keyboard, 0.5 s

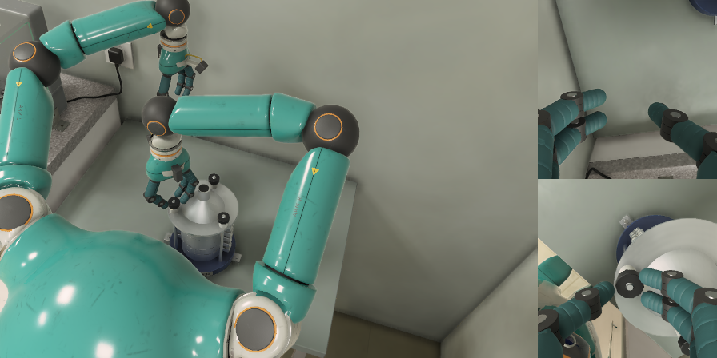R -113 785 626, 4 100 1, 80 -4 60, 23, tips 0 -20 145, 12 19 147, -12 20 146. L -143 735 909, 0 100 0, -44 0 -90, 37, tips 0 28 146, 12 -27 146, -12 -26 146. Base. Camera 999, 9 74 67, 99 -12 0

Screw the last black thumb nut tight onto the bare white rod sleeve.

R> d2 r2 k3 q58 z9 thumb 0 -2 0 index 0 3 0 middle 0 2 1
